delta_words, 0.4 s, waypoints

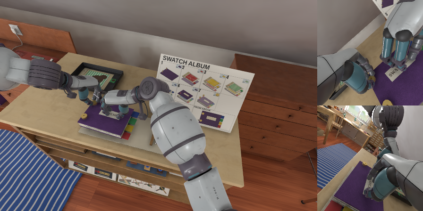R -159 572 416, -27 96 7, -93 -28 24, 27, tips 22 33 153, 30 81 154, 6 81 154. L -264 574 487, -1 100 0, -49 0 -87, 10, tips 20 -43 152, 33 -73 154, 9 -74 154. Base. Camera 672, 6 77 64, 100 -7 0

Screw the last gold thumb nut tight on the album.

R right 1 down 3 tipaway 0 open 2t499499500i500500500m500500500 L up 1 tipaway 0 close 3t500499500i501501500m500501499 B500500500
